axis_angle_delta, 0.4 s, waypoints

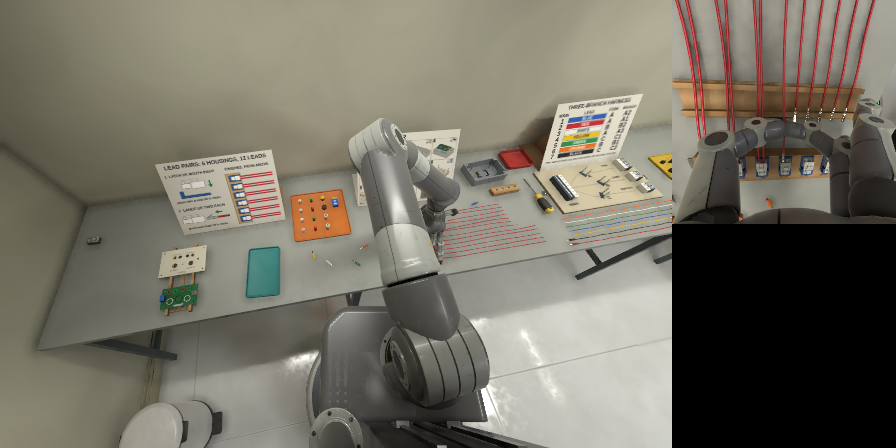R 535 -188 31, -8 -3 -100, -98 -19 8, 0, tips 0 -9 159, 30 103 174, 0 8 161, -30 94 177. Base. Camera 9 157 986, 53 0 -85, 1 -100 0

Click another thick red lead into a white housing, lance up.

position: -0.6 1.2 -0.2; thumb: 0.0 1.6 -1.2; index: 0.0 0.5 -0.4; middle: 0.0 -2.7 -2.0; ring: 0.0 0.0 0.0
base: 0.0 0.0 0.0
